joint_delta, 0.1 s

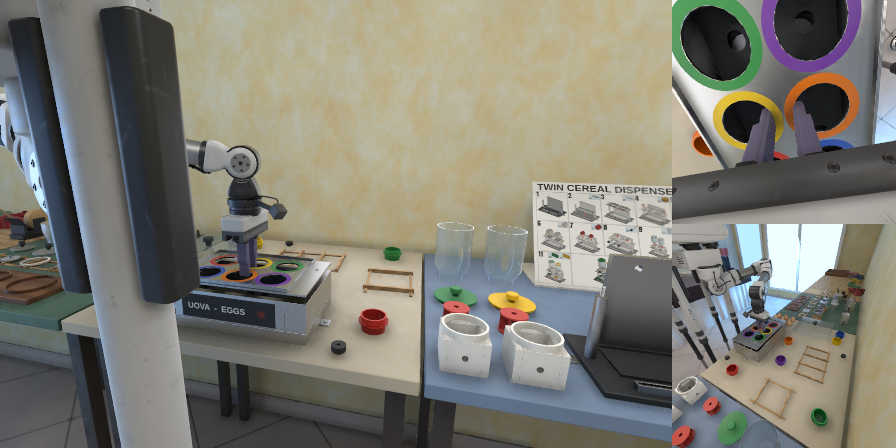R joints -69 101 94 139 86 79 21, 556 -1 106, 0 0 -100, -100 0 0, 20. Torso joints 647. Base. Camera -71 -345 370, 94 23 -23, 24 -97 1

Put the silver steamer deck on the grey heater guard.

R501497507500507497499480 B500500500
